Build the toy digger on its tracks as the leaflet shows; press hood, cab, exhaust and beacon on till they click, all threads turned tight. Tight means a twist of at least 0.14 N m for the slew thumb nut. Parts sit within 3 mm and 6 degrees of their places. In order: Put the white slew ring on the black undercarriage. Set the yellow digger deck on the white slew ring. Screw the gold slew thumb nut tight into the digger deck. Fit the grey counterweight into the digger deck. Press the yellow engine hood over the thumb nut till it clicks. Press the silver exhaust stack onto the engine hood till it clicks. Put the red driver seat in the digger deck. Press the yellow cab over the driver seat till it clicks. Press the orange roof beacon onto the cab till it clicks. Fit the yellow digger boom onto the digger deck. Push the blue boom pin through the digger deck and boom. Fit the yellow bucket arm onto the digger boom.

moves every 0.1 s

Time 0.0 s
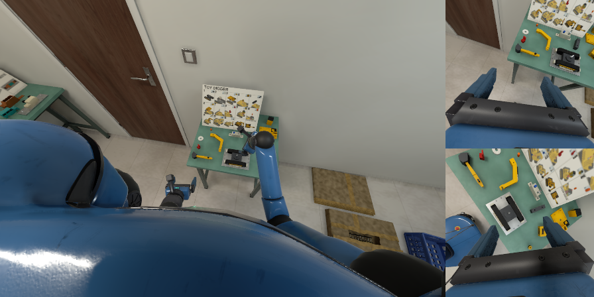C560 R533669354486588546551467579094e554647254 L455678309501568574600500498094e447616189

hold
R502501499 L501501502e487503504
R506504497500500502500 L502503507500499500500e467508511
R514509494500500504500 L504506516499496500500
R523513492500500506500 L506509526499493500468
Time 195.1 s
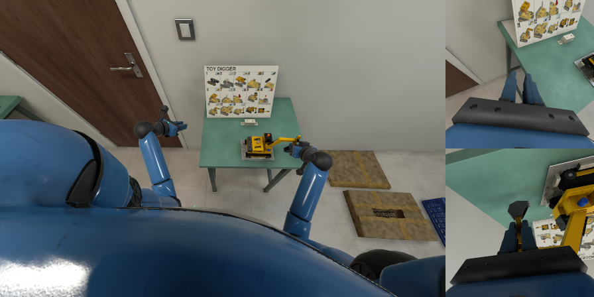C560 R593665349501571571400499503013e561650239 L451655376545564562581500442018e450650270

R499504500
R499504500
R499502500
R500501500
R500501500
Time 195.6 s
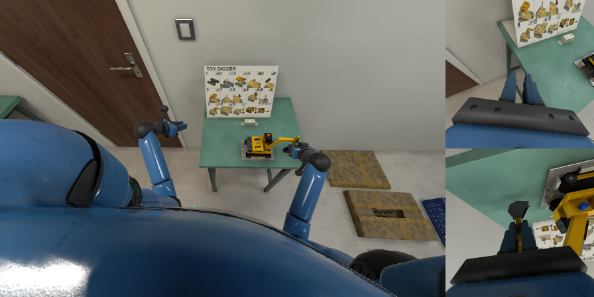C560 R593667349501571571400499503013e561650238 L451655376545564562581500442018e450650271

hold
hold
R500500500500500500511
hold
hold
hold
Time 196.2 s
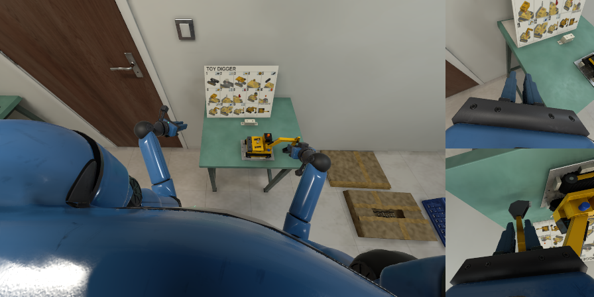C560 R593667349501571571400499503024e561650238 L451655376545564562581500442018e450650270

hold
hold
R500496496 L500500500500500500540
R500492492 L500500500500500500540
R500486487 L500499499500500500540
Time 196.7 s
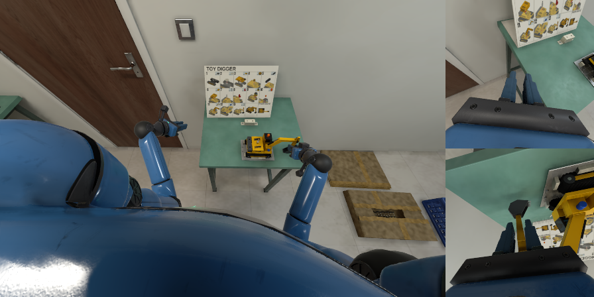C560 R593665347501571571400499503024e560650237 L451656376545564562581500442022e450650270

R500481482500500500540 L500499499500500500540
R499475475500500500540 L500500500500500500540
R499469472500500500540 L500500500500500500540
R500468472499500500540 L500499500500500500528
R500471474499500500540
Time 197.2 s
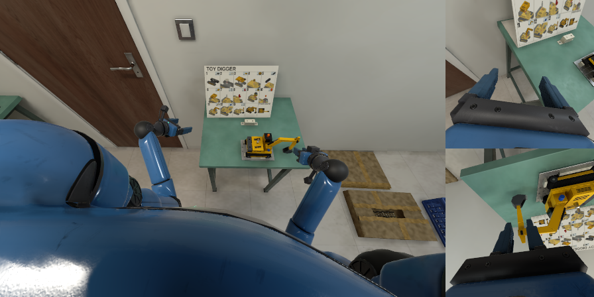C560 R593651334501571571400499503037e558650233 L451655376545564562581500442094e450650271

R500476480500500500540 L500500500
R500482485500500500540
R500488490500500500530
R500493494
R500496497
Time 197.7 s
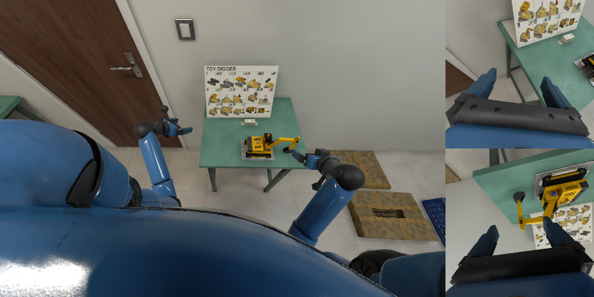C560 R593642326501571571400499503094e558650232 L451655376545564562581500442094e450650271

hold
hold
hold
hold
hold
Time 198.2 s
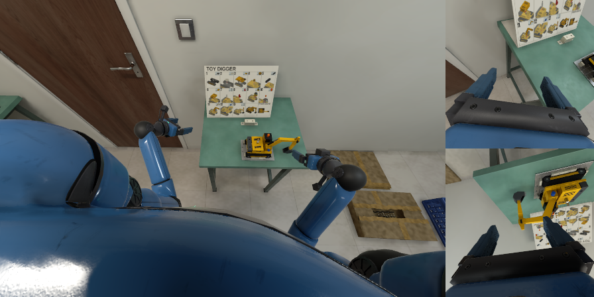C560 R593642326501571571400499503094e558650232 L451655376545564562581500442094e450650271

hold
hold
hold
hold
hold
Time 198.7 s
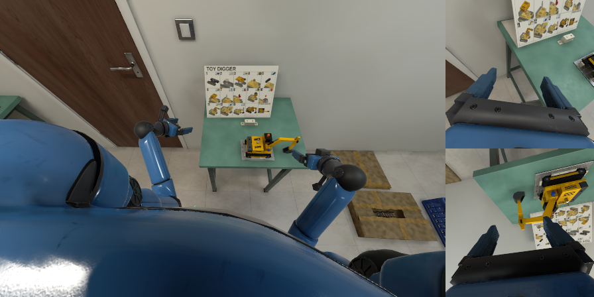C560 R593642326501571571400499503094e558650232 L451655376545564562581500442094e450650271

done
